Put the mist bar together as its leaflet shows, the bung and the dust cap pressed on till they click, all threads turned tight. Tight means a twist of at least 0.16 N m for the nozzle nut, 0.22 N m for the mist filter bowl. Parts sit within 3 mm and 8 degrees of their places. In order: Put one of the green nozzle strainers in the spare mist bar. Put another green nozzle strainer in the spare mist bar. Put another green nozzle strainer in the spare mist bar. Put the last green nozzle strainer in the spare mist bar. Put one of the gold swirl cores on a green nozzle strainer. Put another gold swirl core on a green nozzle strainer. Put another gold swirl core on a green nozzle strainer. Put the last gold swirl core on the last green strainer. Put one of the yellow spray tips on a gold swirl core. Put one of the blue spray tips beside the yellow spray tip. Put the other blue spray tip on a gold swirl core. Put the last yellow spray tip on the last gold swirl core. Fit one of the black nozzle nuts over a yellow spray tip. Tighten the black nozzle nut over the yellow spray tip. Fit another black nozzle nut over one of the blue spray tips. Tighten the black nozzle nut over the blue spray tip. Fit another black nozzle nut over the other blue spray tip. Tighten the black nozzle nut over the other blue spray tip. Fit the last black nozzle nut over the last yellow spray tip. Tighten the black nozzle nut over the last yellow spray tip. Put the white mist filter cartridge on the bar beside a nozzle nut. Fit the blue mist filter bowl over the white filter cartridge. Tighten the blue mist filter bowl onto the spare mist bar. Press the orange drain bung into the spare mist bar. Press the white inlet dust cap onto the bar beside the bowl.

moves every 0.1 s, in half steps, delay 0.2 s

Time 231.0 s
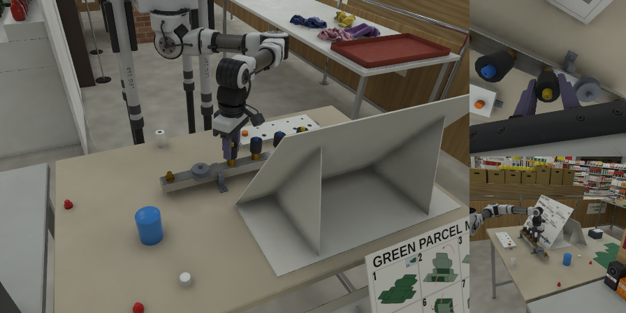C537 R499639436500600500438499422033e533592520

R500500500501574498500
R500500500501546498500
hold
hold
hold
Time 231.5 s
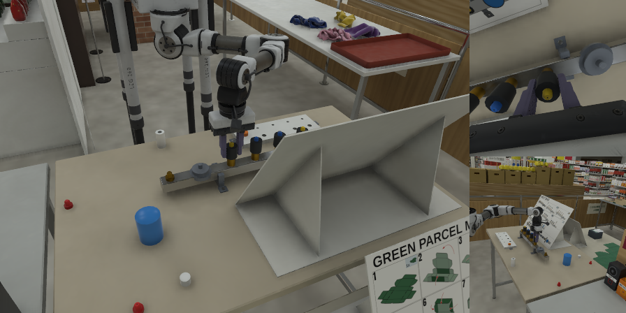C537 R499639436499600500405499469033e533594519

R500500500501502498515
hold
hold
hold
R500500500
hold
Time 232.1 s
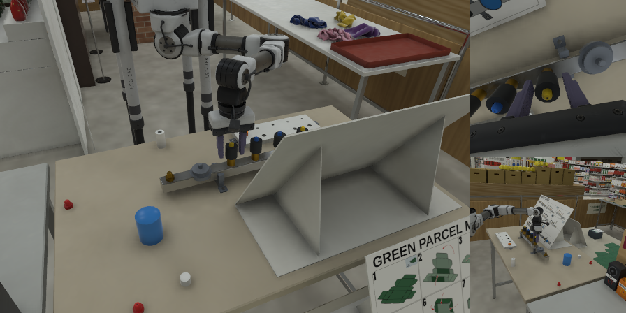C537 R499639436500600500405500469048e533593519

R500492500
R500478500
R497452503500498500500e497456503
R492424506e495430506
R469428521498496499496e495438509
R435464542e500470513
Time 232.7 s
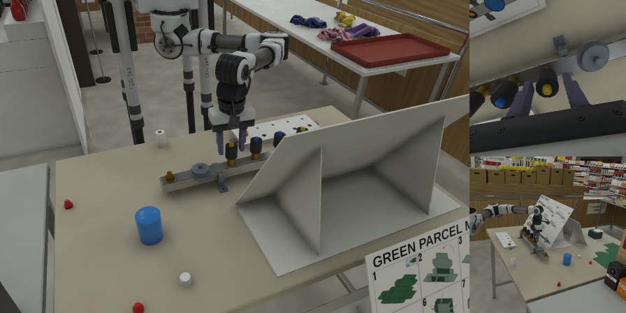C537 R499632436500600500405500469048e533586519

R412504559500498500500e502494513
R404520566502498501500
R402526566500496503500
R400528567500496503500
R402528566502496501500
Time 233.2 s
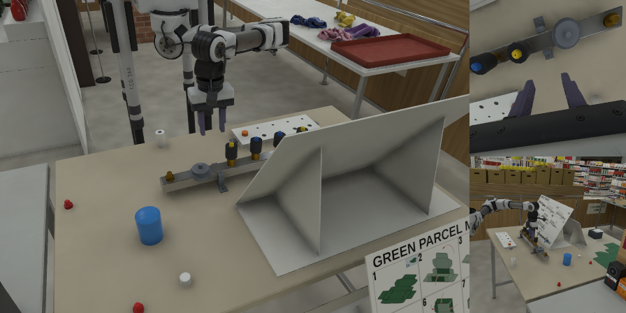C537 R481627448501600500406500467044e533582522

R402526566
R402526566502498501500
R402526566500496503500
R411528561
R425532551
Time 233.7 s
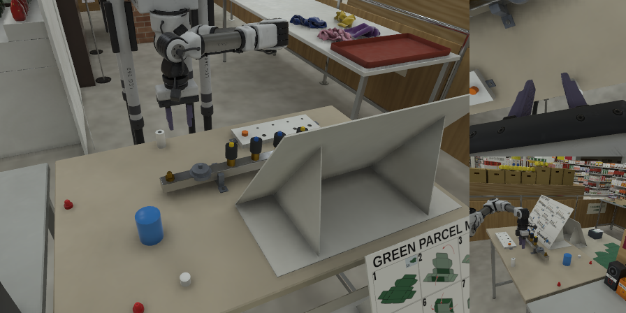C537 R454635466500600500407500463044e530581515

R446532535
R470528519
R488520508
R496510502500498500500
hold
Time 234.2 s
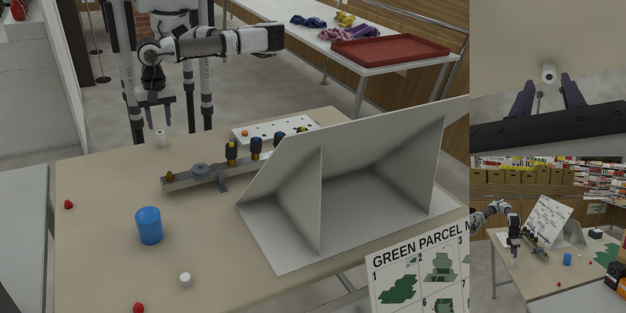C537 R442642474500600500407500463044e527582507

R500500500500500500500
hold
hold
R500512500
R500526500
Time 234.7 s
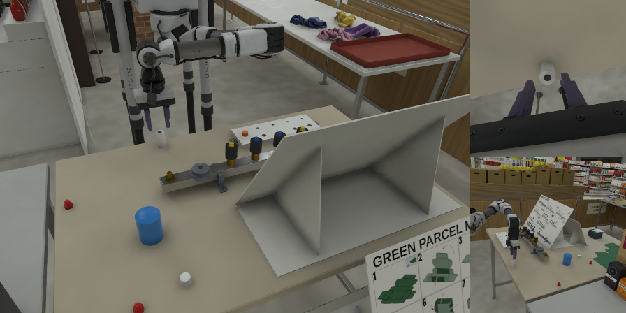C537 R442642474500600500407500462044e527582507

R500540500
R502546501
R502538501
R500526500
hold
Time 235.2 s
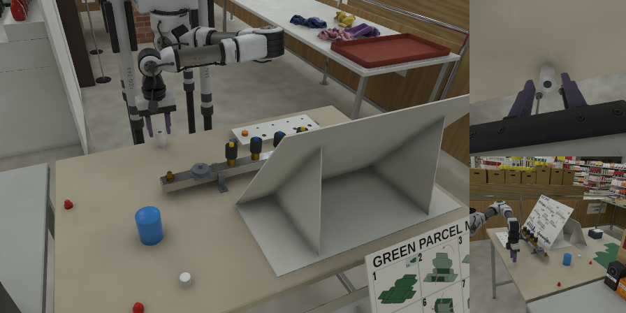C537 R443651474500600500407500462044e527586506

R500504500
R500500500
R500500500500500500474
hold
hold
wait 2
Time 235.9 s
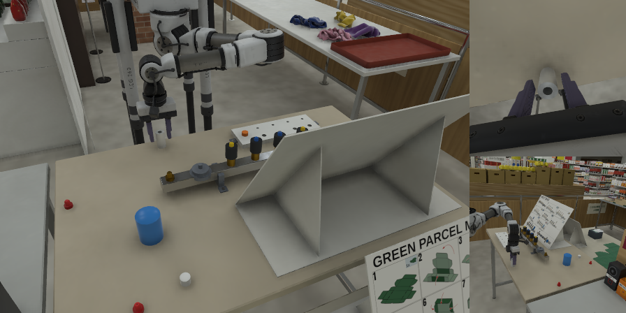C537 R442653474500600500407500462044e527586506

hold
hold
hold
R500492500
R500478500
R508458491
